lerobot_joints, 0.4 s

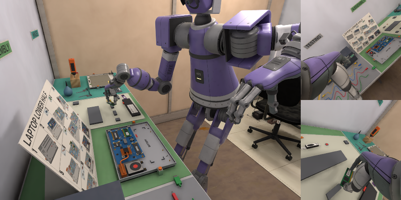R joints 16 12 11 125 -22 -107 59, 354 -377 67, 1 0 -100, 22 -97 0, 30, tips 15 15 125, 15 76 125, 7 44 63, -10 43 57. L joints 86 116 -58 127 113 -55 -14, 324 381 317, 0 0 -100, -90 44 0, 96, tips 15 12 123, 21 -106 124, 4 -106 125, -13 -107 122. Torso joints 476. Base. Camera 750 538 528, -54 -72 -43, -80 60 -1
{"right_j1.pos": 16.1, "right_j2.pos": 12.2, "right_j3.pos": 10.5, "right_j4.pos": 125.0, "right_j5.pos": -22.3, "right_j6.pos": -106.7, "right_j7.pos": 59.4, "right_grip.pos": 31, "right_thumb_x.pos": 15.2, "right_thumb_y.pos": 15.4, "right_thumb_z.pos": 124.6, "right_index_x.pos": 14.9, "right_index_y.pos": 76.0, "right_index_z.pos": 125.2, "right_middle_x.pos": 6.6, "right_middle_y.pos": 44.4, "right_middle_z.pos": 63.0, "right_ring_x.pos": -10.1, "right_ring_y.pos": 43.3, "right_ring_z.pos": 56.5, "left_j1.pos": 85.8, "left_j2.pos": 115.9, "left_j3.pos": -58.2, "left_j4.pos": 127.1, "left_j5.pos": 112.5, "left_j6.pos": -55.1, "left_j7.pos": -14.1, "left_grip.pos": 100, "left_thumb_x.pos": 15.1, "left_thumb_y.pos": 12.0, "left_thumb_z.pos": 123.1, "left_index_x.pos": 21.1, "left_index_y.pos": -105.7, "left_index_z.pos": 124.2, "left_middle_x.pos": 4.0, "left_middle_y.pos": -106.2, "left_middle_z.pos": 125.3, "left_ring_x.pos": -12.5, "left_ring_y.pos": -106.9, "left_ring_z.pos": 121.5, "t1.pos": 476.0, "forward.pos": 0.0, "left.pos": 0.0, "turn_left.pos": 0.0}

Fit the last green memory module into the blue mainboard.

{"right_j1.pos": 13.2, "right_j2.pos": 14.7, "right_j3.pos": 7.5, "right_j4.pos": 129.3, "right_j5.pos": -14.3, "right_j6.pos": -100.8, "right_j7.pos": 50.5, "right_grip.pos": 15, "right_thumb_x.pos": 16.0, "right_thumb_y.pos": 27.3, "right_thumb_z.pos": 123.2, "right_index_x.pos": 15.9, "right_index_y.pos": 64.9, "right_index_z.pos": 123.2, "right_middle_x.pos": 6.6, "right_middle_y.pos": 44.4, "right_middle_z.pos": 63.0, "right_ring_x.pos": -10.1, "right_ring_y.pos": 42.8, "right_ring_z.pos": 57.2, "left_j1.pos": 85.8, "left_j2.pos": 115.9, "left_j3.pos": -58.2, "left_j4.pos": 127.1, "left_j5.pos": 112.5, "left_j6.pos": -55.1, "left_j7.pos": -14.1, "left_grip.pos": 100, "left_thumb_x.pos": 15.1, "left_thumb_y.pos": 12.0, "left_thumb_z.pos": 123.1, "left_index_x.pos": 21.1, "left_index_y.pos": -105.7, "left_index_z.pos": 124.2, "left_middle_x.pos": 4.0, "left_middle_y.pos": -106.2, "left_middle_z.pos": 125.3, "left_ring_x.pos": -12.5, "left_ring_y.pos": -106.9, "left_ring_z.pos": 121.5, "t1.pos": 476.0, "forward.pos": 0.0, "left.pos": 0.0, "turn_left.pos": 0.0}
